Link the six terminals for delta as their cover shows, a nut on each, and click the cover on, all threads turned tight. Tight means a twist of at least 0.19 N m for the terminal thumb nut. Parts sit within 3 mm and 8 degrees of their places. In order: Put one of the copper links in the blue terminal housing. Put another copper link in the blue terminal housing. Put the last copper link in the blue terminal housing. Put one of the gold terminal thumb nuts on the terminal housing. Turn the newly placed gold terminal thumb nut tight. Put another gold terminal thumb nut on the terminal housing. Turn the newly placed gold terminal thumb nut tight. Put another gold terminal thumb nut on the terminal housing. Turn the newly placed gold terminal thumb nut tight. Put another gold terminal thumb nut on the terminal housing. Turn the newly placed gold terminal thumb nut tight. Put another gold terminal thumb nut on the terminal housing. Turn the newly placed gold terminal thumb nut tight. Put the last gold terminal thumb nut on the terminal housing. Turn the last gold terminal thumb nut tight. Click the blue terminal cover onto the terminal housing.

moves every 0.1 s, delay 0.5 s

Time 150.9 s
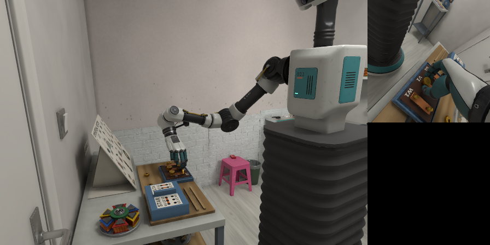C512 R492602501499600499550499413023t515528624i524565625m506567625r490540565l479539559e554559535

R501499499500511500500t500506499r500500497l501500497
R501499500500532500500i499495499r500500497l501501497
R502499500500549500500
R502498500500556500500t501507499m500497499r500500497l500500498
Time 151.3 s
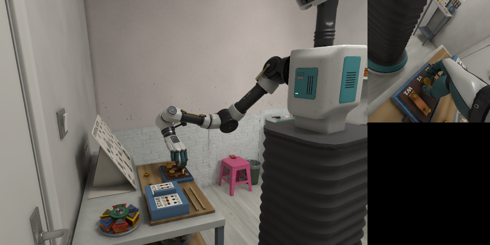C512 R492602501500600500554500416021t515529624i524564626m506564625r490540566l479539560e553560533

R502499499500556500500t502508498i499494498m500496498l500500498
R501499499499554500500t503509498i499493498m500495498r500501497l500500498
R501499498499552501500l500501498
R501499498500551501500r500501498
